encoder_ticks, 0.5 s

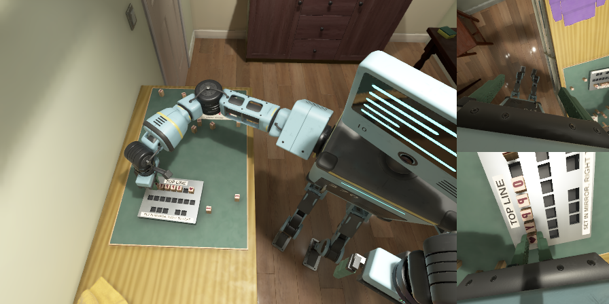R joints 63 90 -45 83 -89 83 -122, 388 -651 56, 1 1 -100, 91 42 1, 17. L joints 152 6 -80 66 -58 115 -109, 432 10 446, 0 0 -100, 0 -100 0, 110. Torso joints 427. Base. Camera 596 -184 949, -46 -29 -84, -54 84 0
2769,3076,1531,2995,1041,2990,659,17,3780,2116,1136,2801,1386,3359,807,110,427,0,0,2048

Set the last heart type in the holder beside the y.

2764,3077,1527,2998,1041,2980,655,31,3780,2116,1135,2801,1386,3359,806,110,426,0,0,2048
